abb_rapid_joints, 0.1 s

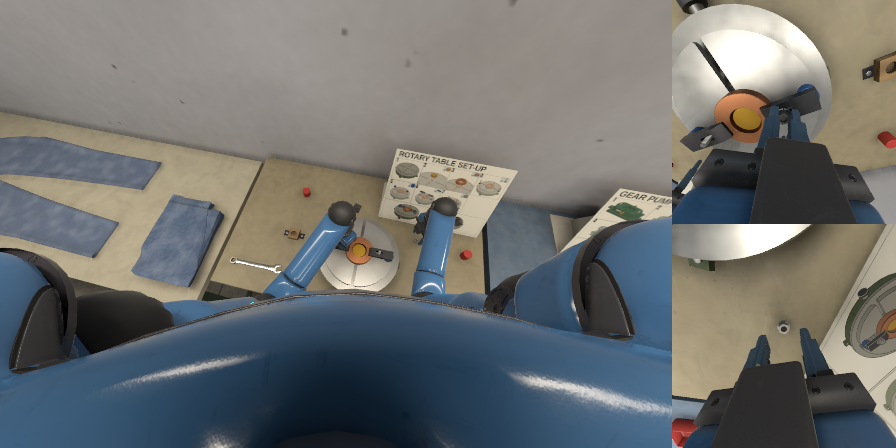R joints 23 0 95 0 -95 -122, 410 -354 55, -1 0 -100, 99 16 -1, 45. L joints -40 5 102 0 -106 171, 373 -34 125, 1 0 -100, 76 65 0, 16. Torso joints 836. Base. Camera 91 -3 890, 42 -2 -91, -5 -100 0
T_ROB_R: MoveAbsJ [22.6,0.4,94.6,-0.3,-95.4,-121.8], vmax, fine, tool0;
T_ROB_R: g_MoveTo 44.7;
T_ROB_L: MoveAbsJ [-40.5,5.0,101.9,-0.1,-106.5,171.3], vmax, fine, tool0;
T_ROB_L: g_MoveTo 16.1;
Set_torso [836.0];
Set_base [0.0,0.0,0.0];

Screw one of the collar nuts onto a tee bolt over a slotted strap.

T_ROB_L: MoveAbsJ [-40.5,4.9,101.3,-0.1,-105.8,171.3], vmax, fine, tool0;
T_ROB_L: g_MoveTo 0.0;
